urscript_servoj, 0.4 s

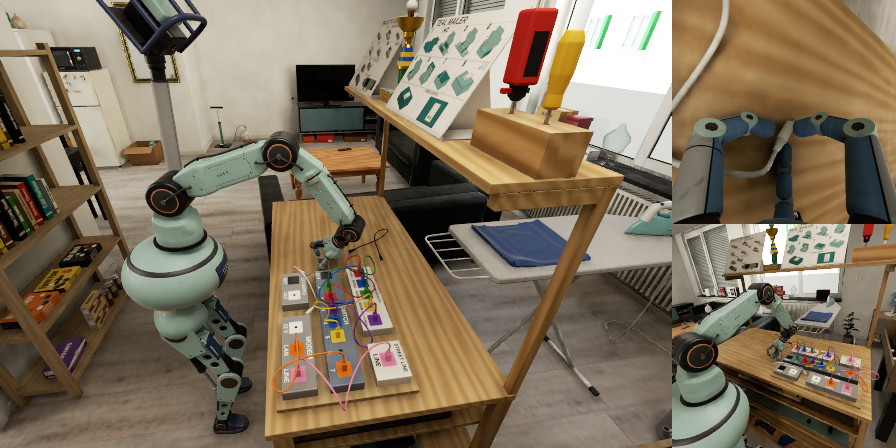R joints 7 59 83 26 66 -97, 456 39 829, -41 44 -80, 37 88 30, 23, tips 0 -19 132, 17 10 132, -17 10 132. Torso joints 316. Base. Camera 358 -977 1580, 13 86 -50, 99 -15 0
servoj([0.1226, 1.0276, 1.4544, 0.4477, 1.1468, -1.6939])
rq_move(213)
set_thumb([0.000, -0.019, 0.132])
set_index([0.017, 0.010, 0.132])
set_middle([-0.017, 0.010, 0.132])
set_torso([0.316])
set_base([0.000, 0.000, 0.0000])

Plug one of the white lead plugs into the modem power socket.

servoj([0.1233, 1.0224, 1.4579, 0.4518, 1.1497, -1.6995])
rq_move(239)
set_thumb([0.000, -0.014, 0.130])
set_index([0.009, 0.005, 0.128])
set_middle([-0.010, 0.006, 0.128])
set_base([0.000, 0.000, 0.0001])
